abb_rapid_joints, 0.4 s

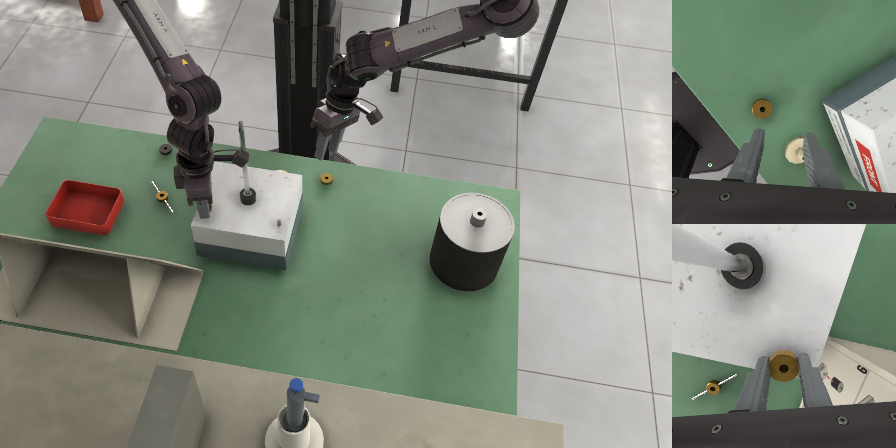R joints 95 8 -129 70 -55 17 -134, 554 -77 902, 0 0 -100, 94 33 0, 27. L joints 81 51 -123 129 -43 -36 31, 322 135 874, 21 -16 -96, 82 -50 27, 38. Torso joints 817. Base. Camera 1376 309 2025, -59 -8 -80, -18 98 4
T_ROB_R: MoveAbsJ [95.3,8.2,-128.6,69.7,-55.4,17.3,-134.1], vmax, fine, tool0;
T_ROB_R: g_MoveTo 26.8;
T_ROB_L: MoveAbsJ [81.2,51.3,-123.4,128.6,-43.5,-36.4,30.7], vmax, fine, tool0;
T_ROB_L: g_MoveTo 37.8;
Set_torso [816.9];
Set_base [0.0,0.0,0.0];

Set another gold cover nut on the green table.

T_ROB_R: MoveAbsJ [97.0,8.9,-128.1,71.1,-56.5,17.8,-133.9], vmax, fine, tool0;
T_ROB_R: g_MoveTo 15.8;
T_ROB_L: MoveAbsJ [81.5,51.3,-123.6,128.9,-42.6,-37.2,28.3], vmax, fine, tool0;
T_ROB_L: g_MoveTo 51.8;
Set_base [-0.2,0.0,0.0];
